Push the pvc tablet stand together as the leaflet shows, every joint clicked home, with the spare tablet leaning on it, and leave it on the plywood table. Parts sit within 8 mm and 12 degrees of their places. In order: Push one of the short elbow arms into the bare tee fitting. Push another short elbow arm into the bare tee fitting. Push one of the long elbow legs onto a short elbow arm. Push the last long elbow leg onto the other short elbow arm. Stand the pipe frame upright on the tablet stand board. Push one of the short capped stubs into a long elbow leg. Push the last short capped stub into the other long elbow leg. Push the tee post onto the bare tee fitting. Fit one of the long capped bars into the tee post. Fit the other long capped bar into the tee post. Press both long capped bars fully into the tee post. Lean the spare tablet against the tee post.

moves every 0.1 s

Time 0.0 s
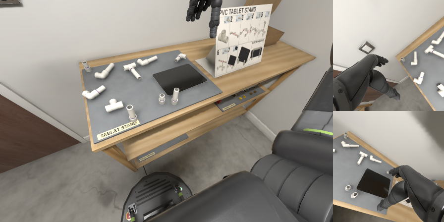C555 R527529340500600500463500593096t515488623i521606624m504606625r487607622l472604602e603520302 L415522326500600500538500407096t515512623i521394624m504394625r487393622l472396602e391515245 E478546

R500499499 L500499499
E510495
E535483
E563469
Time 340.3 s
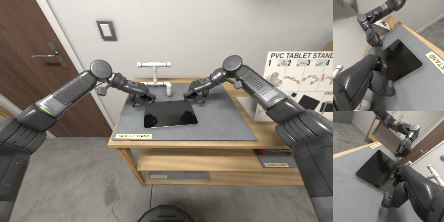C545 R534593353479598497403479490025t516519606i516575607m506544575r491540566l479539560e597566291 L476592347520598502403520490025t516480607i516425608m506456574r490460566l479461560e398568287 E500535

hold
hold
hold
R499503499 L501503499
R498508499 L501507499501500500500
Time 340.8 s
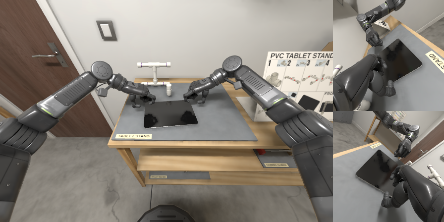C545 R534594353479598497403479490025t516519606i516575607m506544575r491540566l479539560e597566291 L476594347520598502403520490025t516480607i516425608m506456574r490460566l479461560e398569287 E500535

R497514498 L501514499
R497518498 L500517499
R497518498 L501517499500500499500
R498514499501500500500 L501514499
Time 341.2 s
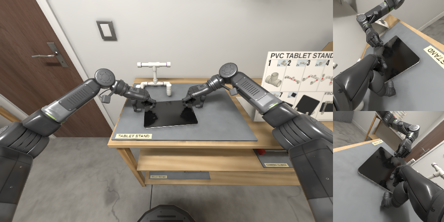C545 R532601353479598497403479490025t516519606i516575607m506544575r491540566l479539560e597570291 L476600347521598502403521490025t516480607i516425608m506456574r490460566l479461560e398572286 E500535

R499509499 L501509499e500502500
R499506499 L501506499
R499503499 L501502499
R498502498t501500500 L502501499
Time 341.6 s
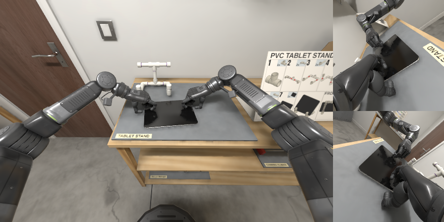C545 R532603353479598498403479490025t516519606i516575607m506544575r491540566l479539560e597571291 L477602347521598502403521490025t516480607i516425608m506456574r490460566l479461560e398573286 E500535

R495502498 L504500500
R493502498t501501500 L506500500
R493502498 L507500500
R493502498 L507500500
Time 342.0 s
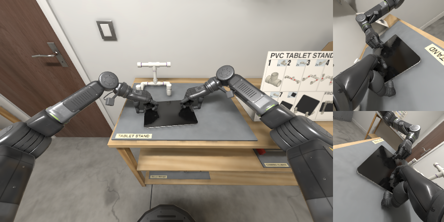C545 R530603353479598498403479490024t516520606i516575607m506544575r491540566l479539560e596571291 L479603348521598502403521490025t516481606i516425608m506456574r490460566l479461560e399573287 E500535

R493501498t502500501 L507500500
R493501498 L507500500
R492502498 L507500499
R492502498t501502500 L507500499
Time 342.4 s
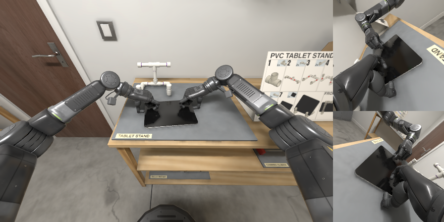C545 R529602353480598499403480490027t517517607i516575607m506544575r491540566l479539560e596571292 L480602348520598502403520490027t517483607i516425608m506456574r490460566l479461560e400573288 E500535

Re498499501 Lt499497499
Rt500504499 Lt499496498
R495501497500500503500 L506499498501501498500
R495497496501499505500t500505499 L505496497502501496500t500495498
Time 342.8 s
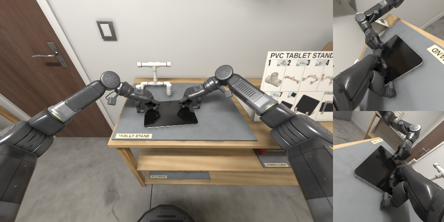C545 R529602353478598499403478491028t517516607i516575607m506544575r491540566l479539560e596571291 L480602348521598503403521490028t517484607i516425608m506456574r490460566l479461560e400573288 E500535

R496492495502499508500t500506499 L504490496504501493500t500494498
R497487494503499510500t501507498 L504485495506501491500t500494497
R498482494504499512500 L503480494507501489500t499493496
R498480493505499512500t500509496 L503479493507501489500t499493496
